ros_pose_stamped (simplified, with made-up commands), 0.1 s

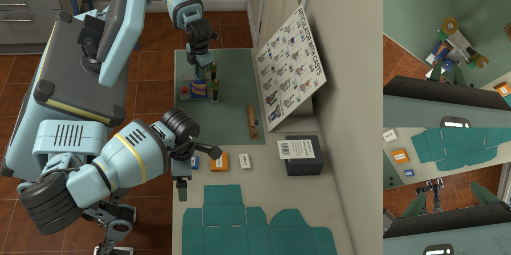R 375 -328 278, 0 0 -100, 0 -100 0, 110. L 440 242 104, 1 0 -100, 51 -86 0, 23. Base. Camera 397 -911 1206, 0 63 -78, 100 -2 -1
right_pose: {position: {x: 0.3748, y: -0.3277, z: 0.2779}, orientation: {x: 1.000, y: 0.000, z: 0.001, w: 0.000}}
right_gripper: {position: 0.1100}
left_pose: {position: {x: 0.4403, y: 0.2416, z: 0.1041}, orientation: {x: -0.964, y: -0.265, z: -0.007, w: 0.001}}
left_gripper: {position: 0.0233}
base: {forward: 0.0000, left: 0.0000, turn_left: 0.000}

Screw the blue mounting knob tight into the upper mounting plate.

right_pose: {position: {x: 0.3752, y: -0.3278, z: 0.2776}, orientation: {x: 1.000, y: 0.000, z: 0.001, w: 0.000}}
left_pose: {position: {x: 0.4404, y: 0.2416, z: 0.1031}, orientation: {x: -0.967, y: -0.256, z: -0.007, w: 0.000}}
left_gripper: {position: 0.0343}
base: {forward: 0.0000, left: 0.0001, turn_left: 0.000}
